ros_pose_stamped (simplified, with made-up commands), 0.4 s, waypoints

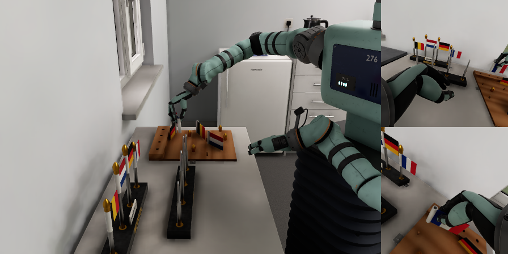R 423 -478 136, 12 31 -94, 93 -36 0, 0, tips 12 33 104, 20 42 106, 4 44 105. L 306 -140 145, 6 -82 -57, -100 -8 0, 13, tips 13 -26 105, 18 -52 105, 4 -52 105. Base. Camera 841 601 589, -37 -85 -38, -92 40 -1
right_pose: {position: {x: 0.4232, y: -0.4782, z: 0.1365}, orientation: {x: -0.814, y: -0.556, z: -0.138, w: 0.096}}
right_gripper: {position: 0.0000}
right_thumb: {thumb_x: 0.0123, thumb_y: 0.0331, thumb_z: 0.1043}
right_index: {index_x: 0.0200, index_y: 0.0423, index_z: 0.1055}
right_middle: {middle_x: 0.0044, middle_y: 0.0441, middle_z: 0.1054}
left_pose: {position: {x: 0.3060, y: -0.1403, z: 0.1449}, orientation: {x: 0.650, y: -0.602, z: 0.339, w: 0.315}}
left_gripper: {position: 0.0128}
left_thumb: {thumb_x: 0.0129, thumb_y: -0.0264, thumb_z: 0.1045}
left_index: {index_x: 0.0177, index_y: -0.0517, index_z: 0.1048}
left_middle: {middle_x: 0.0035, middle_y: -0.0519, middle_z: 0.1052}
base: {forward: 0.0000, left: 0.0000, turn_left: 0.000}

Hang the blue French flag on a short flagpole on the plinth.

right_pose: {position: {x: 0.4435, y: -0.3488, z: 0.2073}, orientation: {x: -0.904, y: -0.393, z: -0.156, w: 0.070}}
right_thumb: {thumb_x: 0.0145, thumb_y: 0.0471, thumb_z: 0.0992}
right_index: {index_x: 0.0186, index_y: 0.0353, index_z: 0.1028}
right_middle: {middle_x: 0.0044, middle_y: 0.0382, middle_z: 0.1023}
left_pose: {position: {x: 0.3062, y: -0.1404, z: 0.1452}, orientation: {x: 0.650, y: -0.602, z: 0.339, w: 0.315}}
left_gripper: {position: 0.0130}
left_thumb: {thumb_x: 0.0128, thumb_y: -0.0269, thumb_z: 0.1046}
left_index: {index_x: 0.0177, index_y: -0.0521, index_z: 0.1046}
left_middle: {middle_x: 0.0035, middle_y: -0.0521, middle_z: 0.1053}
